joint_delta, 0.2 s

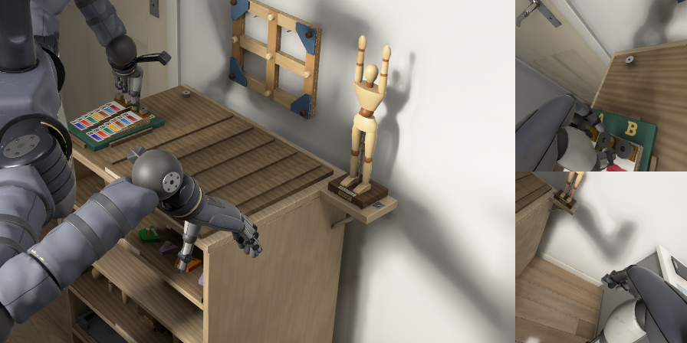R joints 107 108 -82 137 -83 74 -168, 341 -360 257, 0 0 -100, 94 34 0, 96, tips 15 -12 123, 21 106 124, 4 106 125, -13 107 122, -28 104 102. L joints -11 126 -39 129 46 -52 141, 307 545 76, 0 0 -100, -23 -97 0, 15, tips 16 -26 124, 15 -68 125, 7 -43 74, -10 -40 66, -22 -38 59. Torso joints 642. Base. Camera 126 -1454 1109, 21 82 -53, 97 -23 4

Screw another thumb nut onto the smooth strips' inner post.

L500500500500500500500494t499496500i500505500m500500500r500500500l500500500 B500500500
